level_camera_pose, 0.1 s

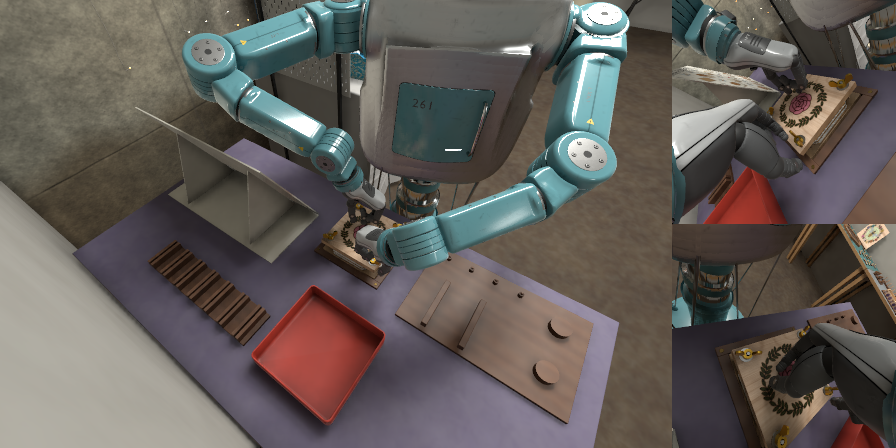R 39 601 511, -23 97 3, 97 23 -12, 3, tips 15 32 124, 16 56 124, 6 44 75. L 60 587 377, 0 100 0, 62 0 -79, 22, tips 15 -22 125, 15 -73 126, 6 -44 74. Base. Camera 656, -3 77 64, 100 3 0
R510650378477597503597523488003t500500500i500500500m500500500 L515647344500600500562500421022t500500500i500500500m500500500 B500500500

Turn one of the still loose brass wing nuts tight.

R509653378476597503596524488013t500500499i497519503m499500500 L516649345500600500562500421022
